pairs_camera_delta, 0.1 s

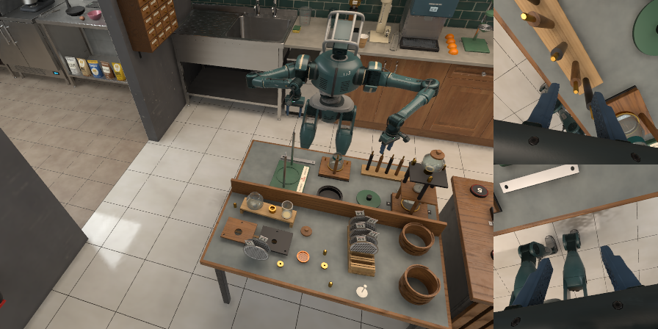R 291 -312 1961, 4 69 72, -95 -19 24, 65. L 781 -82 1790, 5 69 72, -88 37 -30, 44. Base. Camera 1480, -5 -69 -73

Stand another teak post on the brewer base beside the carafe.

R: position x=+0 y=+0 z=+0 | L: position x=-2 y=+9 z=+13 rotation rx=+0.0 ry=+0.1 rz=+0.0 | base forward=+0 left=+0 turn_left=+0.0
